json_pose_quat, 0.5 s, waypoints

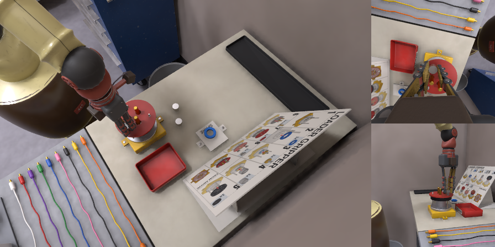R 525 -37 150, 0 -1 -100, -97 23 0, 22. Base. Camera 851 -189 784, -23 35 -91, 89 45 -5
{"arm": {"position": [0.525, -0.037, 0.150], "rotation": [0.001, 0.622, -0.783, 0.002], "gripper": 0.022}, "base": [0.000, 0.000, 0.000]}

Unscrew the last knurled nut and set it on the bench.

{"arm": {"position": [0.525, -0.037, 0.151], "rotation": [0.000, 0.924, -0.383, 0.003], "gripper": 0.000}}
